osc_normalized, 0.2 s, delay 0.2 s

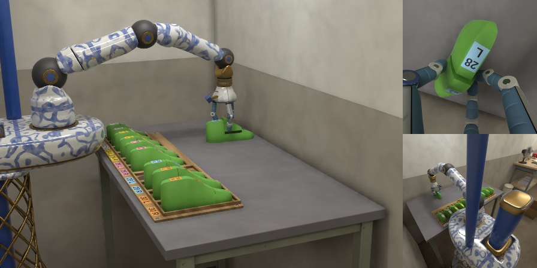R 688 30 906, 1 2 -100, 5 100 2, 34, tips 0 -47 148, 11 10 147, -9 11 147. Base. Camera -111 -1886 1456, 33 90 -27, 94 -35 -2

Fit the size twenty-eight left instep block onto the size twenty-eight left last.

[0.000, -0.002, -0.019, 0.000, 0.000, 0.000, 0.72, 0.000, 0.000, 0.000, 0.000, 0.000, 0.000, 0.000, 0.000, 0.000, 0.000, 0.000, 0.000]
